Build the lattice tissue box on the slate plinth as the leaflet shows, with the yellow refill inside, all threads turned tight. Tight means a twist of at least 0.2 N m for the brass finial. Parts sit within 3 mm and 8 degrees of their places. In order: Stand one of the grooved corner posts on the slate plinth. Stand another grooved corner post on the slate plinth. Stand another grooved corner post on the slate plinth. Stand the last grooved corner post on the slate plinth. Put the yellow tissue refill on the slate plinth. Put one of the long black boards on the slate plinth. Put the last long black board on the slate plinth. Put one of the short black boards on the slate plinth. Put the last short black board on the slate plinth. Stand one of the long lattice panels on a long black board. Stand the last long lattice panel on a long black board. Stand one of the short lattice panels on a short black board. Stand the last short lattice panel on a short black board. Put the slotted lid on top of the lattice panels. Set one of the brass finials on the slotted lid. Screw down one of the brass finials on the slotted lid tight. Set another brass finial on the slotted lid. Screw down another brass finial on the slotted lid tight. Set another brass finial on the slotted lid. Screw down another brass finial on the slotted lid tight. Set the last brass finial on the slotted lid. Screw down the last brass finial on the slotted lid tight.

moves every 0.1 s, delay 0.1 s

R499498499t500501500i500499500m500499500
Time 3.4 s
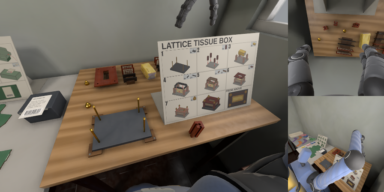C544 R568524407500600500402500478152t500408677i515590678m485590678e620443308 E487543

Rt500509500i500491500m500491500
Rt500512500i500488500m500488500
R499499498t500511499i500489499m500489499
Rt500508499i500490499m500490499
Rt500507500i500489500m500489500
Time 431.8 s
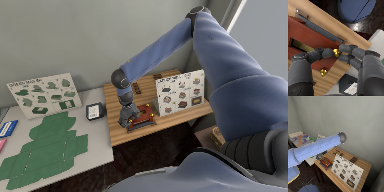C548 R481665340500600500425500434013t500481657i515517659m485517659e564535392 E481548

R499499497500545500500e504505500
R499499498500546499500
R499498498500546499500
R499499497500546500500e505505500
R499499497500546500500
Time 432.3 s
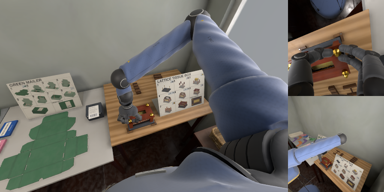C548 R481664340500600500401500517013t500481657i515517659m485517659e564538392 E481548

R499499498500542500500
R499499498501526500500
R500499498501509500500
Rt500504498i500497499m500497499
Rt500505498i500496499m500496499
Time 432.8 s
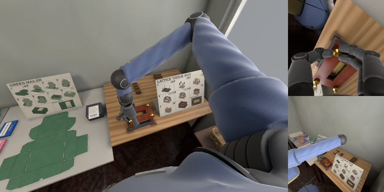C548 R481665339500600500427500569013t500481657i515517659m485517659e565540392 E481548

Rt500504499i500497499m500497499
R499498499t500501499i500499499m500499499
Rt500499500i500501500m500500499
Rt500498500i500502500m500502500
Rt500497500i500503500m500503500
Rt500497500
hold
Ri500502500m500502500
R500499499500497500500
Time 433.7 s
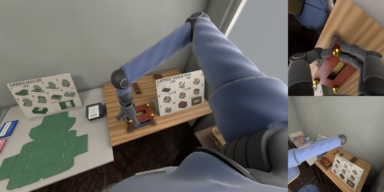C548 R481664339500600500427500569021t500477658i515521660m485521660e565540392 E481548

R500498499500480500500t500499501e502496499
R500498499500462500500
R499498500500455500500
R499498500500455500500e502497499
R499498500500455500500
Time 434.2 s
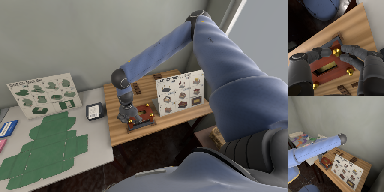C548 R481664340500600500402500519024t500476658i515522660m485522660e565538392 E481548

R499498500500454500500e501494499
R499499500500454500500
R499499500500454500500e501495499
R499499499500454500500
R498498499500454500500
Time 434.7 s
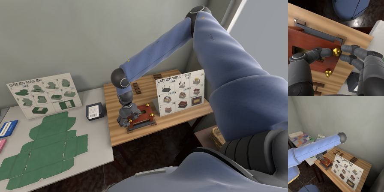C548 R481664341500600500423500436024t500476658i515522660m485522660e564535392 E481548

R498499499500454500500e498495499
R498499499500454500500
R498499498500454500500
R498499498500454500500e500496500
R498498498500455501500
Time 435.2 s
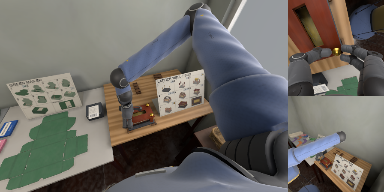C548 R480664340500600500502500400024t500476658i515522660m485522660e562532392 E481548

R498498498500454501500e501495499
R499499498500454500500
R499499498500454500500
R499499498500455500500e499495499
R499499498501455500500
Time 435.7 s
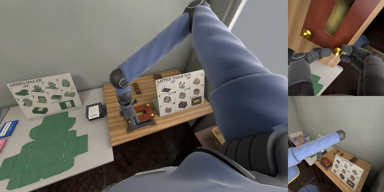C548 R480664340500600500579499439024t500476658i515522660m485522660e560530391 E481548

R499499497500454501500e499495498
R500499497500454500500
R500498498500454500500
R500499498500454500500e503496500
R500499498500454500500
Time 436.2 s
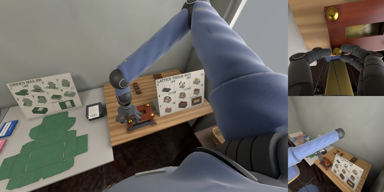C548 R480664339500600500597500523024t500476658i515522660m485522660e558526391 E481548

R500498498500454500500e503495500
R500499498500455500500
R501499498500454500500e501495499
R501499498500454500500
R500499499500454500500e504495500
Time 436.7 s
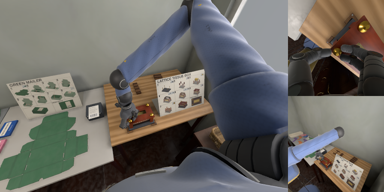C548 R480664339500600500544499590024t500476658i515522660m485522660e556523390 E481548

R500499499500454500500
R501499499500454500500e503494499
R501499499500465500500
R500498499500484500500
hold
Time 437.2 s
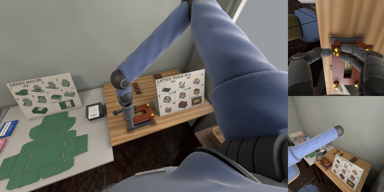C548 R481664339500600500470500595024t500476658i515522660m485522660e556519389 E481548

R499499498
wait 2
R499500499t500505500i500496500m500496500
R499501499t500506500i500495500m500495500
Ri500495500
R500500499t500499500i500499500m500501500
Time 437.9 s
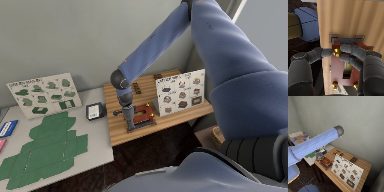C548 R481664339500600500469500595018t500480659i515520660m485520660e555520389 E481548

Rt500500499i500499499m500499499
R500500498500503500500t500503497i500497498m500497498
R499499498500519500500t500504498
R498499498500537500500t500502499i500498499m500498499e506505502
R498499499500545500500m500498500
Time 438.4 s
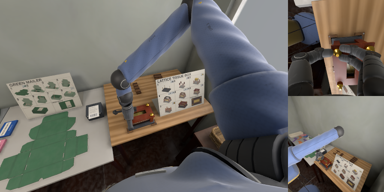C548 R481664339500600500489500599015t500481657i515518659m485518659e556521390 E481548

R499499499500546500500t500502499i500497499m500497499
R499499499500546500500t500503499m500496499e505506501
R499499499500546499500t500504499i500496499
R498499499500546499500t500505498i500496498
R499499499500546500500m500496498e507507501
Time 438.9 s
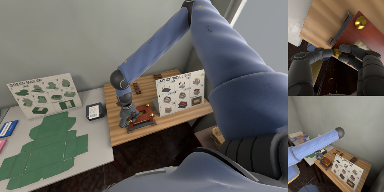C548 R480665339500600500570500571014t500481658i515518660m485518659e557524390 E481548

R499499499501546500500i500495498
R499499499501546500500
R499499499500546500500e507507501
R500499499500546500500
R500499499500546499500
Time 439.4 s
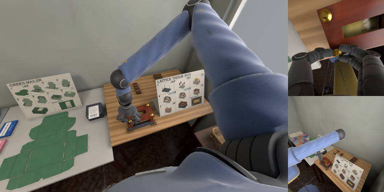C548 R480665340500600500599500490013t500481658i515517659m485517659e559527391 E481548

R500499499500545499500e505506501
R500499499500546500500
R500499498500546500500e505506500
R500499498500546499500
R500499498500546499500
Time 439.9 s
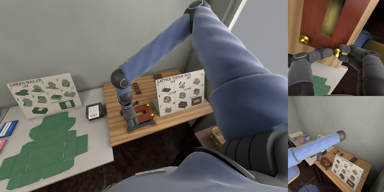C548 R480665340500600500555500417013t500481658i515517659m485517659e561531391 E481548

R500499498500546500500e506507500
R500499498500546500500
R500499498500545499500
R500499498500546499500e503506500
R500499498500546499500
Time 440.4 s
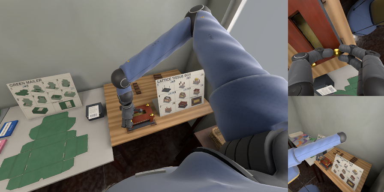C548 R481665341500600499470499405013t500481658i515517659m485517659e563534392 E481548

R500498498500546500500
R500499498500546500500e506504500
R500499498500546499500
R499498497500546499500
R499498497500546500500
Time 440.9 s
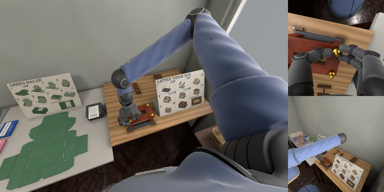C548 R481665340500600500407500464013t500481658i515517659m485517659e564536392 E481548

R499499498500545500500e506505500
R499499498500545500500
R499498497501546499500
R499498498500546499500e503506500
R499499498500535500500
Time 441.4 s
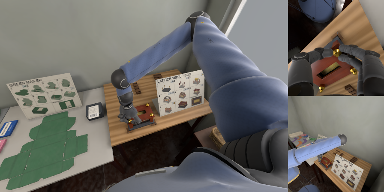C548 R481665340500600500413500549013t500481658i515517660m485517659e565539392 E481548

R499499498500517500500
hold
Rt500503499i500497499m500497499
Rt500502499i500498499m500498499
Rt500501500i500499500m500499500
R500498499t500501500i500499500m500499500
Rt500499500i500501500m500501500
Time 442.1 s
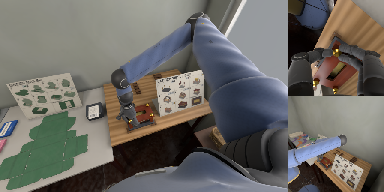C548 R481665339500600499427501568014t500481658i515517660m485518660e565541392 E481548

Rt500497499i500503499m500503499
Rt500497499i500503499m500504499
hold
Rt500499500i500502500
Ri500501500
R499499499501490500500
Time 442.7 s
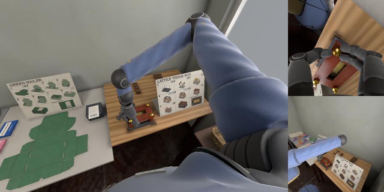C548 R481664340500600499426501568021t500477657i515521659m485522659e566540392 E481548

R499498499501471500500t500499501m500500501e501496500
R499498500500458500500i500501501
R499498500500454500500e504493500
R500498500500454500500
R499498500500454500500
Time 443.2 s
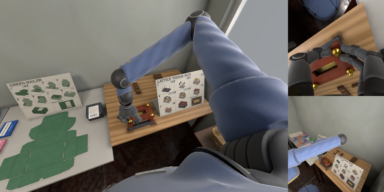C548 R481664340500600500402500518023t500476658i515522660m485522660e565538392 E481548

R499499500500454500500e504496500
R499499499500455500500
R498498499500455500500e502495500
R498498499500454500500
R498499499500454500500e501496500
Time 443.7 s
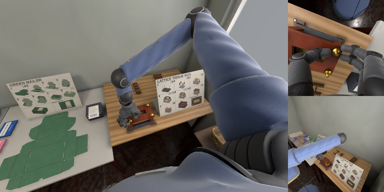C548 R481664340500600500424500435023t500476658i515522660m485522660e564535392 E481548

R498500499500454500500
R498499499500454500500e501495500
R499499498500454501500
R498498498500454501500e501495499
R498498498500454500500
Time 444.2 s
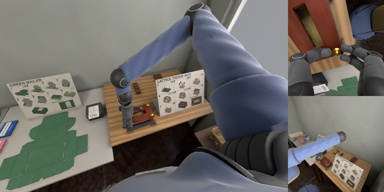C548 R480664341500600500503500400023t500476658i515522660m485522660e563533392 E481548

R498499498500454500500
R499500498500454500500e499496499
R499499498501454501500
R499498497500454501500e501494499
R500498497500455500500
